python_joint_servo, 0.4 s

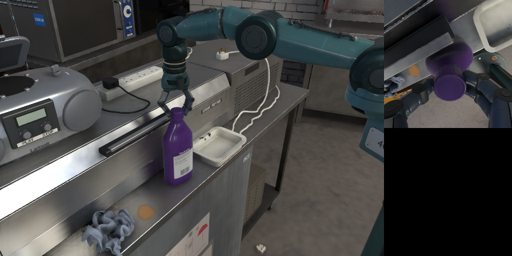R joints 39 18 75 29 0 76 122, 423 -479 246, 0 0 -100, -100 -1 0, 31, tips 0 -22 121, 10 23 123, -10 23 123. Torso joints 916. Camera 706 253 670, -35 -78 -52, -91 41 0
arm.servo_j([0.683, 0.310, 1.313, 0.505, -0.003, 1.324, 2.136])
arm.gripper.move(0.031)
arm.move_thumb(0.000, -0.022, 0.121)
arm.move_index(0.010, 0.023, 0.123)
arm.move_middle(-0.010, 0.023, 0.123)
torso.move(0.916)

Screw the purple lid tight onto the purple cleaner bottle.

arm.servo_j([0.679, 0.315, 1.313, 0.509, 0.000, 1.319, 2.135])
arm.gripper.move(0.106)
arm.move_thumb(0.000, -0.091, 0.103)
arm.move_index(0.010, 0.093, 0.102)
arm.move_middle(-0.010, 0.093, 0.102)
